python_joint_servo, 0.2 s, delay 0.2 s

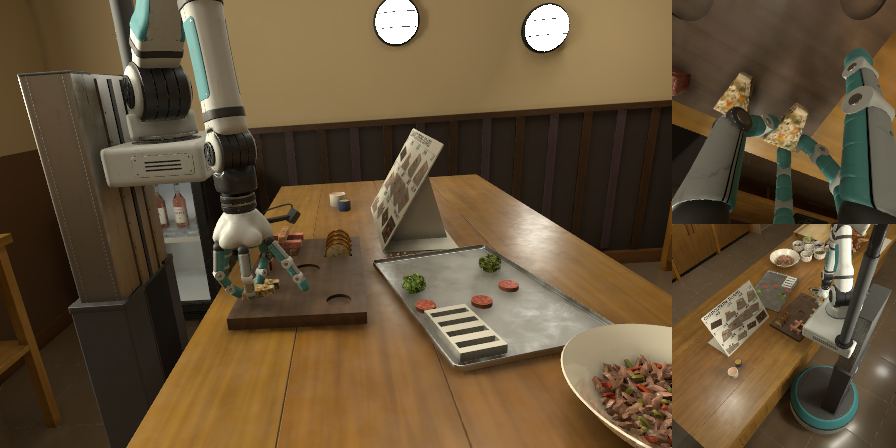R joints 51 30 141 2 9 64, 257 -243 65, 1 0 -100, -46 -89 0, 31, tips 0 -23 146, 96 -31 142, 15 19 147, -13 18 147, -93 -30 144. Torso joints 878. Base. Camera 425 -957 402, 0 95 -30, 100 -2 -7
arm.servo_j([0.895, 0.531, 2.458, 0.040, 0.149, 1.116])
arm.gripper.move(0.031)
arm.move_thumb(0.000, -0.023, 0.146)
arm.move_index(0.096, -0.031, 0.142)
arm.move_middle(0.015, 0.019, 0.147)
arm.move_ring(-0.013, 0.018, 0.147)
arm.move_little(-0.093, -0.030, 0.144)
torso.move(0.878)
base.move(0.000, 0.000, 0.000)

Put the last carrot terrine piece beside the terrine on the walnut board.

arm.servo_j([0.899, 0.594, 2.445, 0.043, 0.100, 1.111])
arm.gripper.move(0.034)
arm.move_thumb(0.000, -0.025, 0.146)
arm.move_middle(0.015, 0.020, 0.147)
arm.move_ring(-0.015, 0.020, 0.146)
arm.move_little(-0.093, -0.031, 0.144)
base.move(0.000, 0.000, -0.001)
